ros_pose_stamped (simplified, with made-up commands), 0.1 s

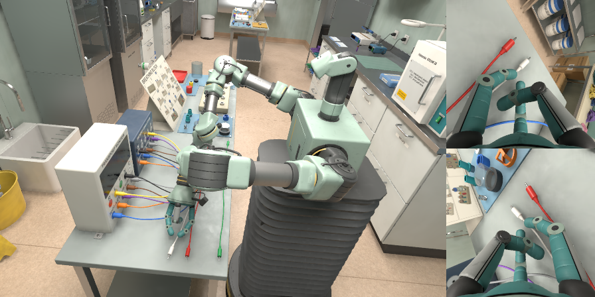R 475 -255 891, 19 -67 -72, -20 69 -70, 24, tips 0 28 102, 14 8 146, -13 7 146. L 486 262 891, 9 69 -72, 10 71 69, 24, tips 0 -29 103, 14 -8 146, -13 -8 147. Base. Camera 357 798 1614, 0 -82 -58, -100 -6 7
right_pose: {position: {x: 0.4746, y: -0.2551, z: 0.8909}, orientation: {x: -0.130, y: 0.918, z: -0.371, w: 0.052}}
right_gripper: {position: 0.0237}
right_thumb: {thumb_x: 0.0000, thumb_y: 0.0285, thumb_z: 0.1025}
right_index: {index_x: 0.0138, index_y: 0.0078, index_z: 0.1463}
right_middle: {middle_x: -0.0133, middle_y: 0.0075, middle_z: 0.1464}
left_pose: {position: {x: 0.4863, y: 0.2625, z: 0.8911}, orientation: {x: 0.065, y: 0.925, z: 0.374, w: 0.025}}
left_gripper: {position: 0.0240}
left_thumb: {thumb_x: 0.0000, thumb_y: -0.0287, thumb_z: 0.1027}
left_index: {index_x: 0.0137, index_y: -0.0078, index_z: 0.1465}
left_middle: {middle_x: -0.0135, middle_y: -0.0080, middle_z: 0.1470}
base: {forward: 0.0000, left: 0.0000, turn_left: 0.000}

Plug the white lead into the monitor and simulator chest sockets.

right_pose: {position: {x: 0.4786, y: -0.2651, z: 0.8801}, orientation: {x: -0.119, y: 0.919, z: -0.372, w: 0.047}}
right_gripper: {position: 0.0239}
right_thumb: {thumb_x: 0.0000, thumb_y: 0.0286, thumb_z: 0.1023}
right_index: {index_x: 0.0137, index_y: 0.0080, index_z: 0.1461}
right_middle: {middle_x: -0.0136, middle_y: 0.0075, middle_z: 0.1461}
left_pose: {position: {x: 0.4876, y: 0.2734, z: 0.8803}, orientation: {x: 0.059, y: 0.926, z: 0.372, w: 0.027}}
left_gripper: {position: 0.0242}
left_thumb: {thumb_x: 0.0000, thumb_y: -0.0286, thumb_z: 0.1028}
left_index: {index_x: 0.0134, index_y: -0.0078, index_z: 0.1464}
left_middle: {middle_x: -0.0139, middle_y: -0.0081, middle_z: 0.1468}
base: {forward: 0.0001, left: 0.0000, turn_left: 0.000}
